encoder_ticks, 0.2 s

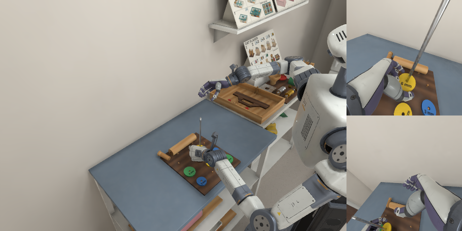R joints -33 74 27 129 46 -33 101, 509 -330 313, 48 69 -55, 82 -57 0, 68, tips 15 6 125, 21 88 126, 4 88 125, -12 89 122, -28 91 109. L joints 33 13 -59 90 27 -40 72, 531 -139 99, -9 -73 -68, -99 10 2, 43, tips 15 -7 125, 15 -85 125, 6 -44 67, -10 -41 59, -21 -40 54. Torso joints 857. Base. Camera 480 733 1009, 16 -77 -61, -99 -16 -5
1669,2892,2357,3511,2575,1671,3201,68,15,6,125,21,88,126,4,88,125,-12,89,122,-28,91,109,2425,2199,1375,3069,2350,1591,2865,43,15,-7,125,15,-85,125,6,-44,67,-10,-41,59,-21,-40,54,857,0,0,2048

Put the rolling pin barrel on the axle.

1669,2892,2358,3511,2575,1671,3201,68,15,5,125,21,89,126,4,89,125,-12,90,122,-28,91,109,2424,2199,1376,3069,2350,1590,2865,48,15,-5,124,15,-89,125,6,-44,73,-10,-39,63,-21,-40,56,857,0,0,2048
